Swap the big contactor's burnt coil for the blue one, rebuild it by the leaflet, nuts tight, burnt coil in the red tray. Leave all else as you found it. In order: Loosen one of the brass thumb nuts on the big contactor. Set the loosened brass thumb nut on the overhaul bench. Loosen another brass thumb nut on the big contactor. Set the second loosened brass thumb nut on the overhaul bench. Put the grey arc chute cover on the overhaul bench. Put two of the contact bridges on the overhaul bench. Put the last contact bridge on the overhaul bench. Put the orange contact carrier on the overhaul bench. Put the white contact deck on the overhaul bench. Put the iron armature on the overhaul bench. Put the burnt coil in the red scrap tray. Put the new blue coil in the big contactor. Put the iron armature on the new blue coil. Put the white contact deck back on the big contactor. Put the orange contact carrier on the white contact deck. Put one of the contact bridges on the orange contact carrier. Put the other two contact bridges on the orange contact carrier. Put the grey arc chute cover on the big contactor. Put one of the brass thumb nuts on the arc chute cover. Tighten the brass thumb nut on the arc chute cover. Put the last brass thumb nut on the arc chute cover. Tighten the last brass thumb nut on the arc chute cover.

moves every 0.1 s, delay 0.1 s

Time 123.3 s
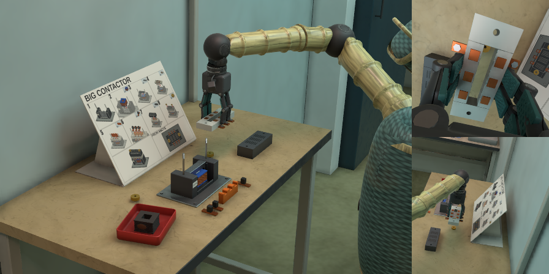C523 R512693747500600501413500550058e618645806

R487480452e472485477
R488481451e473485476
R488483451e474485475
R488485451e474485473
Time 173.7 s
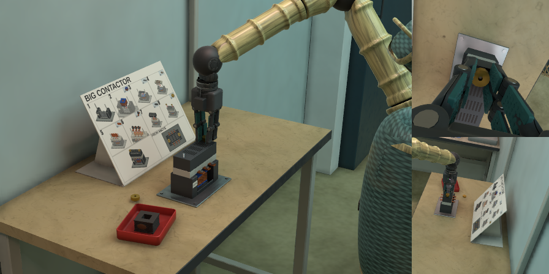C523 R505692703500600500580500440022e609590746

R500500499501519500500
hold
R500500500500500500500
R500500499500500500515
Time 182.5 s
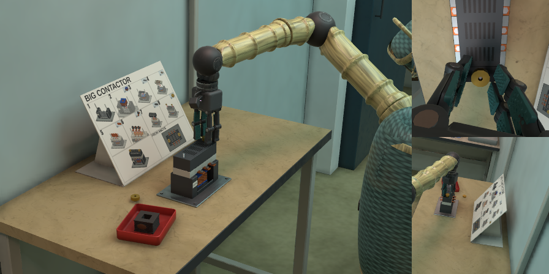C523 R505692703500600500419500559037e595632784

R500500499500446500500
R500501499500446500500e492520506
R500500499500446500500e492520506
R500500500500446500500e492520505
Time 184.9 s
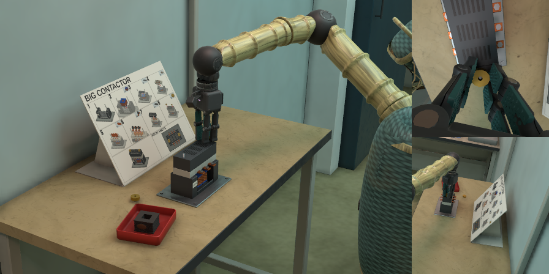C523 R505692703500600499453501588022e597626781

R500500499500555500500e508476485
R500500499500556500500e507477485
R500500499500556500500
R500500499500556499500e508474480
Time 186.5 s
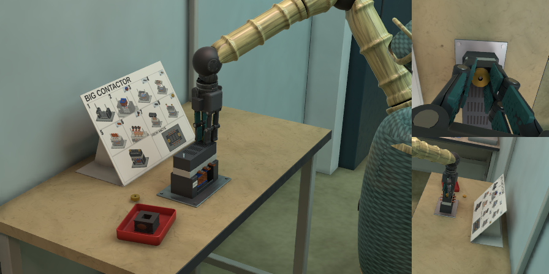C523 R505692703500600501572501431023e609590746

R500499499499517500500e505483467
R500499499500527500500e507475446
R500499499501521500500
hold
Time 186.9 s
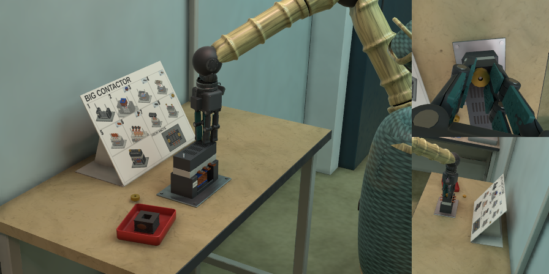C523 R505692703500600500554500416023e611584732

hold
hold
hold
hold
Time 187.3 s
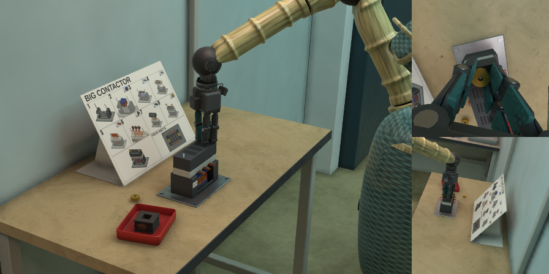C523 R505692703500600500551500414022e611583731

R500498499
hold
hold
R500498499500500500516
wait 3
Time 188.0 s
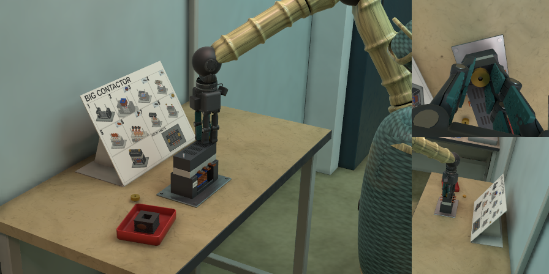C523 R505692703500600500550500414036e611583731

R501499500e502497494
R501494500e505494485
R499486499500498501500e506492483
R496481496501491501500e504496493
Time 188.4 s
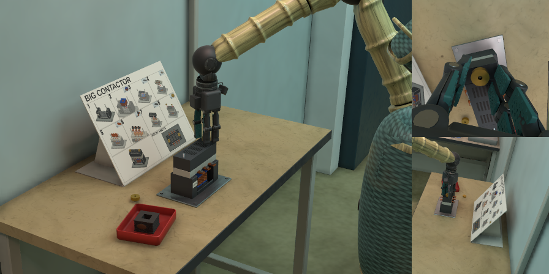C523 R505690703500600500551500414038e613581726

R491481494501482500500
R483486489500468499500
R476491483500455499508e476520524
R473497481500449500500e470526526
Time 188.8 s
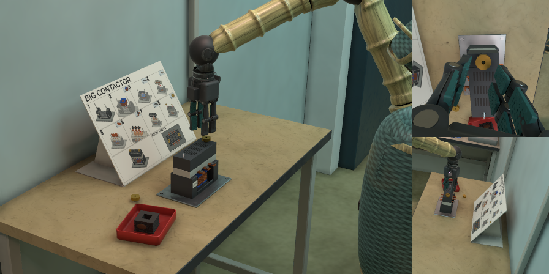C523 R500683699500600501578500438038e607585732

R472501482499448500500e468528523
R473504481499447500500e467530518
R472506480500447500500e466532515
R472509481500447500500e466533511
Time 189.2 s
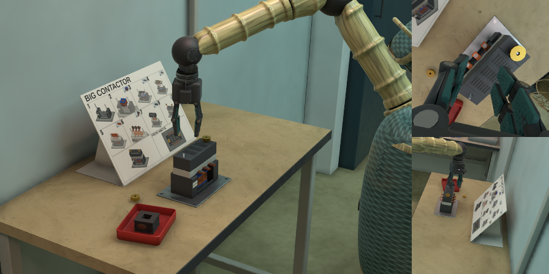C523 R488683691500600500599500512046e593598739

R473510481499447500500e466533508
R473511481499447501500e467533504
R473513480500447501500e468534500
R473515480500448501500e468535497
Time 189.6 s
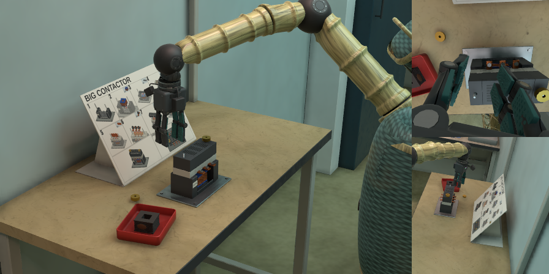C523 R476687683500600500561500579046e578613741

R473516481500448500500e468536495
R473519481500447500500e469536492
R473523481500448501500e471536489
R474528481500448501500e472537487
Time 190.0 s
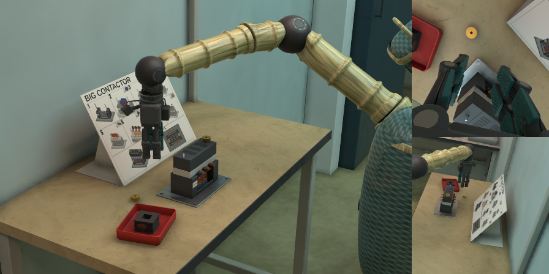C523 R466693675501600500496500600046e568625739

R476532483500452501500e474537487
R482536487500465500500e480532490
R489536492500478500500e487524495
R495527496500490501500e493515500
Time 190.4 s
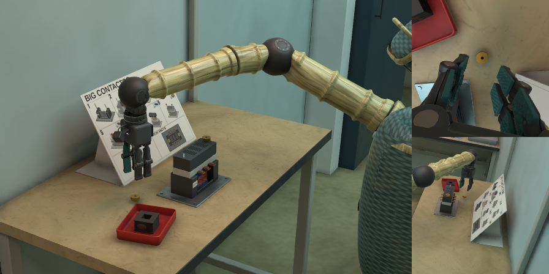C523 R456707668501600500435501576046e557640733

R499517499
R501507500500500501500
R501502500
hold
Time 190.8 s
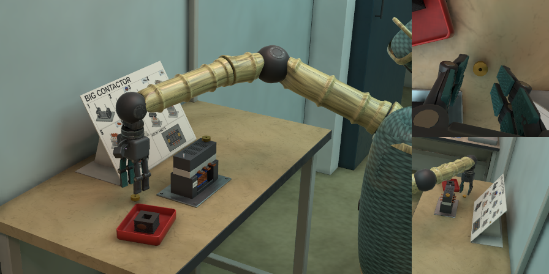C523 R455715667500600500428500569046e555645733

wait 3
R500500500
R500501501
hold
hold
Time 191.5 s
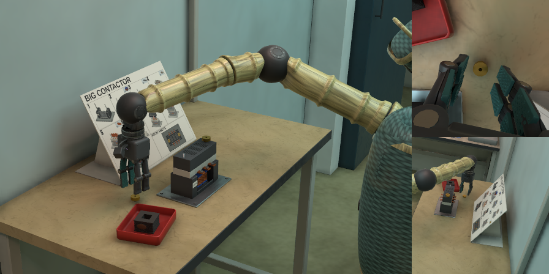C523 R455716668500600500428500569046e555645733

R500500499500500500492
R500504499
R500509500
R500515500
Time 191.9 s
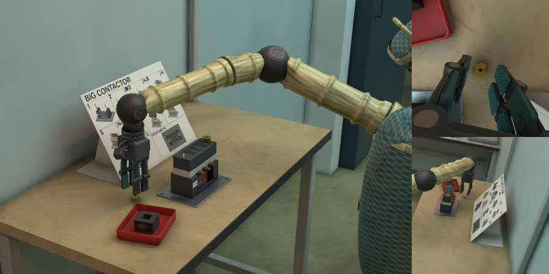C523 R455717667500600500428500569038e555645733

R500517500
R501516500
R501511500
R500506500
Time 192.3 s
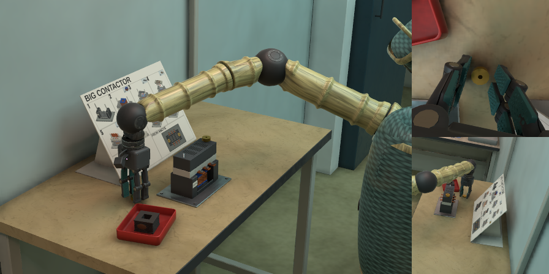C523 R455724668500600500428500569038e554647734

hold
hold
hold
R501499499500500500473
hold
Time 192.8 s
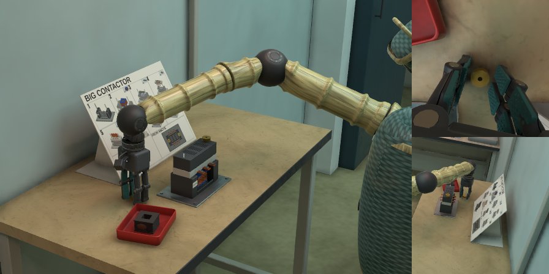C523 R455725667500600500428500569038e554648734

hold
hold
hold
hold
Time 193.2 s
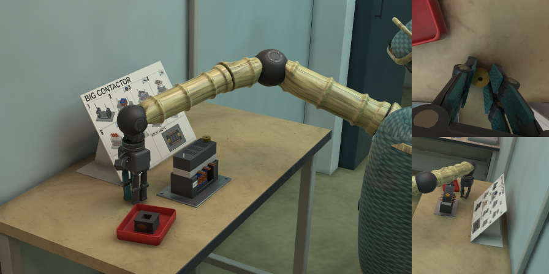C523 R455725667500600500428500569022e554648734

R500496500e500502501
R500490500
R502481501500495500500
R505469501500488500500
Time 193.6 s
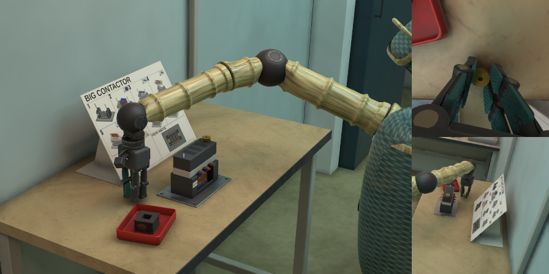C523 R455720668500600500426500567022e554647734

R510462502500476500500e508487508
R516460503500462500500e510489515
R520463504500452499500e511491518
R521467505500449499500e510494519
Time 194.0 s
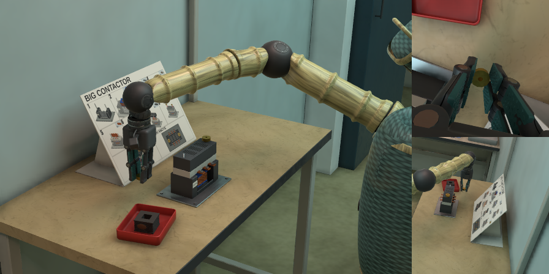C523 R461704669500600500402500522022e559641740

R521471504500448499500e509497518
R522475504500447500500e509499519
R522478504500447500500e508500518
R522479505500447499500e508502518
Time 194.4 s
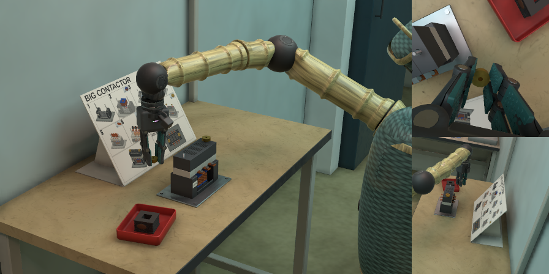C523 R471693671499600500416499446022e563640748

R521482505500448499500e507504517
R521484504500448499500e506505516
R521484504500447499500e506505516
R522486504500447500500e506506516
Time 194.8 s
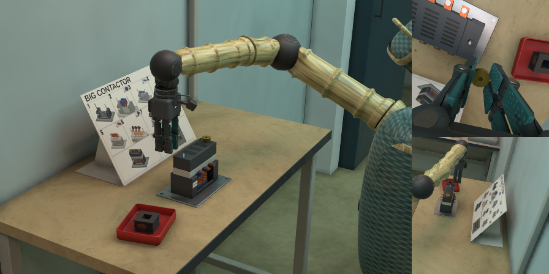C523 R480685673500600500479500402022e566642756

R521489504500449500500e505508515
R520492504500452499500e504510514
R516499503500461499500e502510512
R510508502500474499500e500511509
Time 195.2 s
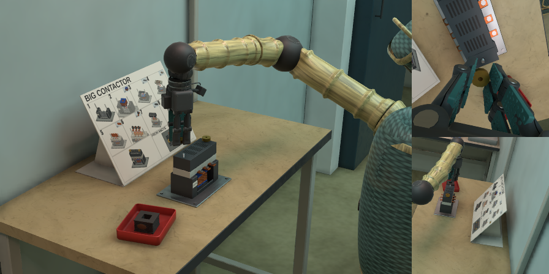C523 R488682675500600500547500412022e568645762

R505514501501486500500e499510506
R501515500
R500510500500499500500
R501504500
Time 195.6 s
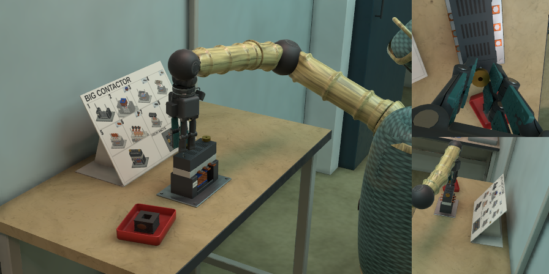C523 R489687675500600500558501418022e568649764

hold
R500500499
hold
hold
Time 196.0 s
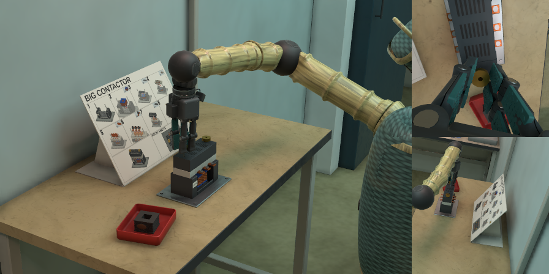C523 R490688675500600500558500418022e568649764

R500504501
R500508501
R500511500
R500510499500504500500
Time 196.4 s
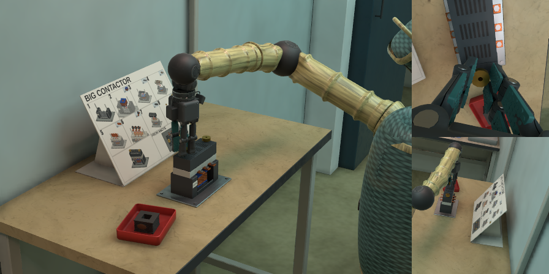C523 R490690675500600500558500418022e568650765

R500506500500522500500e501500501
R500501500500541500500e503493499
R500501500500550500500
R500501500500552500500e506484497
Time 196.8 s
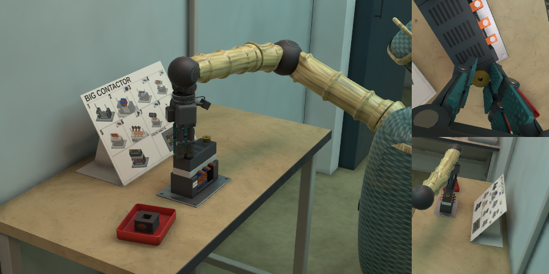C523 R490692675500600500520500402022e568649765

R500501500500553500500
R500501500500553500500e506484497
R500501500500553500500
R500501500500554500500e506482495
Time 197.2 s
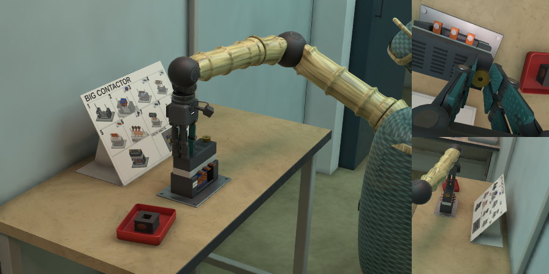C523 R490692675500600499445499416022e571642764

R500501500501555500500
R500501500500555499500e507481492
R500501500500555500500e507482492
R500501500501555500500
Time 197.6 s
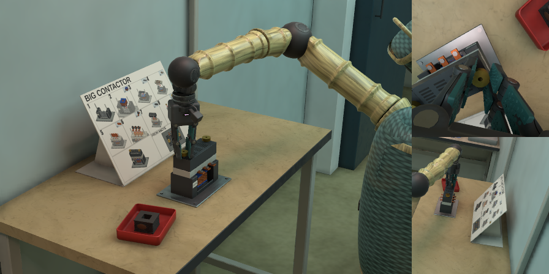C523 R489692675500600499401500483022e574633761

R500501500501554500500e508478489
R500501500500554500500
R500501500500555499500e508478487
R500501500500555499500
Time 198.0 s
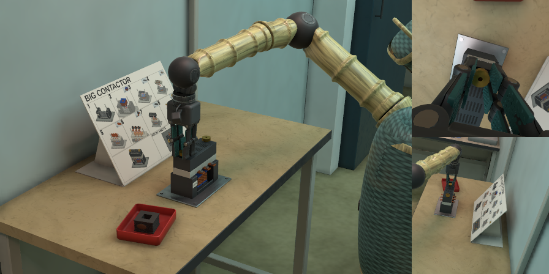C523 R489692675499600499420500560022e578624757

R500501500501555500500e509477484
R500501500501556500500
R500501500500556500500e510476479
R500501500500557500500
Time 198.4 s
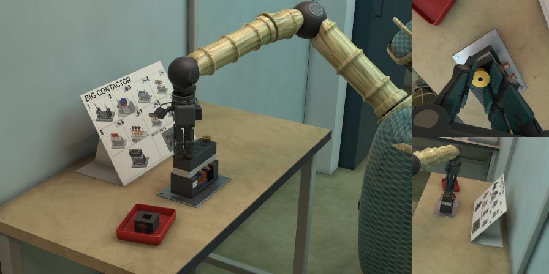C523 R489692675500600500491500600022e582614750

R500501500500557499500e510476475
R500501500501557499500e510477473
R500501500501557500500e511477471
R500501500501558500500
